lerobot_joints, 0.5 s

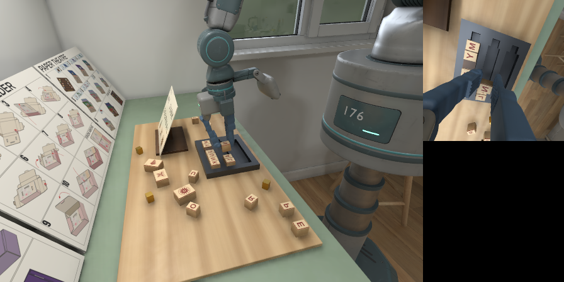R joints 24 50 112 -1 25 -95, 452 -194 62, -11 4 -99, -94 32 12, 23. Torso joints 299. Base. Camera 768 242 381, -44 -74 -51, -84 53 -4
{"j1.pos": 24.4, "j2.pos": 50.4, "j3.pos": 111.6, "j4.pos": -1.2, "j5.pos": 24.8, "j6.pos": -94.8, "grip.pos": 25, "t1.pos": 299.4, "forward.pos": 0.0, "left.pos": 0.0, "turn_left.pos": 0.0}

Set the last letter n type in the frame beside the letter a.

{"j1.pos": 24.3, "j2.pos": 52.9, "j3.pos": 110.3, "j4.pos": -1.7, "j5.pos": 23.6, "j6.pos": -96.1, "grip.pos": 15, "t1.pos": 299.4, "forward.pos": 0.0, "left.pos": 0.0, "turn_left.pos": 0.0}
